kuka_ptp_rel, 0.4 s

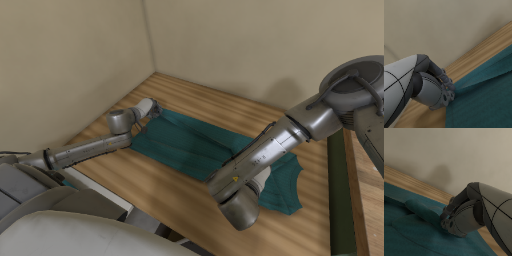R joints 97 7 -119 121 -144 111 -13, 480 -33 44, 53 0 -85, 81 -29 50, 0, tips 18 48 133, 26 60 136, 6 59 135, -11 53 132. L joints -6 61 -22 112 -12 -30 73, 577 442 31, 49 0 -87, -87 0 -49, 0, tips 18 -49 131, 25 -62 135, 6 -59 134, -11 -56 131. Torso joints 699. Base. Head 26 49. Camera 125 37 595, 59 28 -75, 43 -90 0

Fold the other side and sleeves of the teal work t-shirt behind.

R: PTP_REL {A1 0.01, A2 0.07, A3 -0.09, A4 -0.25, A5 -0.12, A6 -0.29, A7 -0.14}
L: PTP_REL {A1 0.00, A2 -0.02, A3 0.01, A4 0.01, A5 0.03, A6 -0.01, A7 -0.05}
